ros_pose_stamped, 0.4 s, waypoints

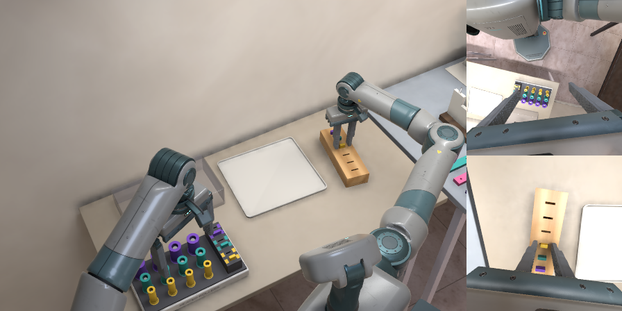R 475 -700 69, 0 0 -100, 55 84 0, 37. L 369 132 488, 0 0 -100, 0 100 0, 128. Base. Camera -198 573 1550, 46 -49 -74, -76 -65 -4
right_pose: {position: {x: 0.4750, y: -0.7003, z: 0.0692}, orientation: {x: -0.287, y: -0.958, z: -0.001, w: 0.000}}
right_gripper: {position: 0.0367}
left_pose: {position: {x: 0.3693, y: 0.1318, z: 0.4884}, orientation: {x: -0.001, y: 1.000, z: 0.000, w: 0.001}}
left_gripper: {position: 0.1280}
base: {forward: 0.0000, left: 0.0000, turn_left: 0.000}

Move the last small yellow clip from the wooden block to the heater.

right_pose: {position: {x: 0.4743, y: -0.7002, z: 0.0616}, orientation: {x: -0.287, y: -0.958, z: -0.001, w: 0.000}}
left_pose: {position: {x: 0.3691, y: 0.1318, z: 0.4884}, orientation: {x: -0.001, y: 1.000, z: -0.001, w: 0.001}}
base: {forward: -0.0001, left: 0.0000, turn_left: 0.000}
